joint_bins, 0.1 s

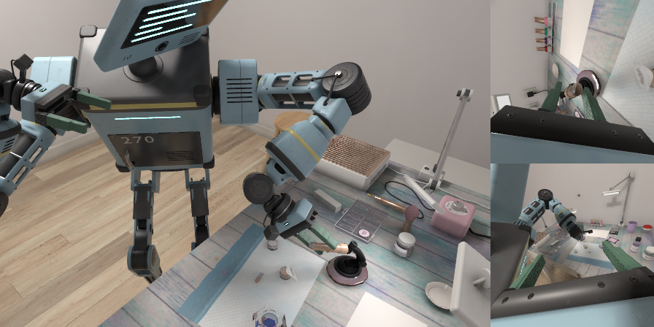R joints 87 28 -6 143 -84 82 13, 342 -80 378, 18 95 -26, 98 -18 4, 110. L joints -27 133 36 125 -129 95 39, 500 418 103, 39 73 -57, -44 -39 -81, 40. Torso joints 328. Camera 1051 170 719, -82 9 -56, 10 100 1

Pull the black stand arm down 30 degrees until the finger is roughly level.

128 128 128 128 128 128 128 255 132 126 127 133 129 131 128 92 128
